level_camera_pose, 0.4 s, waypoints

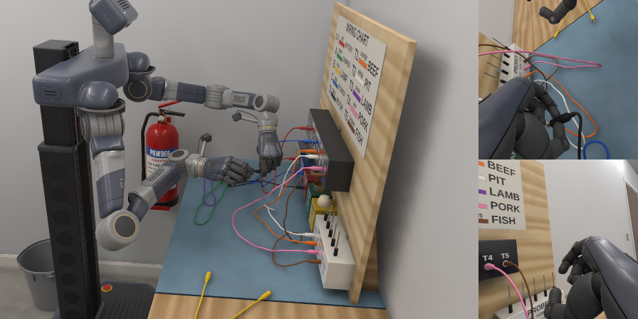R 76 564 1130, 93 34 -12, 16 -68 -71, 12, tips 17 28 107, 17 66 108, 7 44 74, -10 40 66, -21 39 59. L 120 643 1308, 0 100 3, -13 -3 99, 0, tips 18 -36 105, 19 -56 108, 6 -45 62, -10 -43 56, -22 -41 51. Base. Camera 786, 3 41 91, 100 -7 0
R519641533593534488516432429012t500500500i500500500m500500500r500500500l500500500 L530661577500600503487497599000t500500500i500500500m500500500r500500500l500500500 B500500500

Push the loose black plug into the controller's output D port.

R516646559593535495522432430012r500500499 L534657575499600503466497594000t502485491i503516490r500501500l501501501
